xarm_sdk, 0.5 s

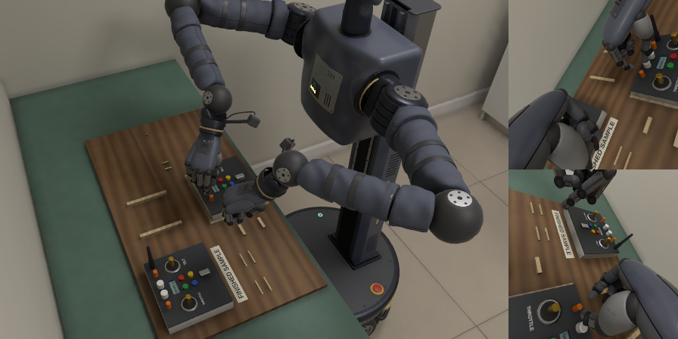R 467 43 96, 2 2 -100, 71 71 2, 7, tips 15 31 124, 16 63 126, 7 43 74, -10 40 66, -21 39 59. L 457 211 138, 1 0 -100, -80 59 -1, 0, tips 21 -44 80, 18 -47 124, 6 -44 75, -10 -40 66, -22 -39 59. Base. Camera 764 894 1018, -32 -64 -69, -90 44 1
right.set_servo_cartesian([466.5, 43.1, 95.5, 178.6, -0.1, 135.0])
right.set_gripper_position(62)
right.move_thumb(14.9, 30.9, 124.5)
right.move_index(15.5, 62.6, 125.6)
right.move_middle(6.5, 43.2, 73.6)
right.move_ring(-9.9, 40.1, 65.9)
right.move_little(-21.4, 38.9, 58.8)
left.set_servo_cartesian([456.5, 210.7, 137.8, -179.6, 0.2, -126.4])
left.set_gripper_position(0)
left.move_thumb(20.9, -43.7, 80.4)
left.move_index(17.6, -46.9, 124.3)
left.move_middle(6.1, -43.5, 74.6)
left.move_ring(-10.2, -40.0, 66.0)
left.move_little(-22.2, -38.9, 59.4)
base.move(0.0, 0.0, 0.0)

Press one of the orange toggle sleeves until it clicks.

right.set_servo_cartesian([462.3, -41.3, 149.6, 179.2, -0.1, 132.0])
right.set_gripper_position(66)
right.move_thumb(15.0, 31.1, 124.6)
right.move_index(14.8, 61.8, 125.5)
right.move_middle(6.5, 43.2, 73.8)
right.move_ring(-9.9, 40.1, 65.8)
right.move_little(-21.2, 39.1, 58.9)
left.set_servo_cartesian([461.1, 111.8, 119.9, -168.8, 0.2, -132.0])
left.move_thumb(20.9, -43.9, 80.3)
left.move_index(17.3, -48.2, 124.3)
left.move_middle(6.3, -43.7, 75.3)
left.move_ring(-10.2, -40.0, 66.7)
left.move_little(-22.1, -39.0, 59.3)
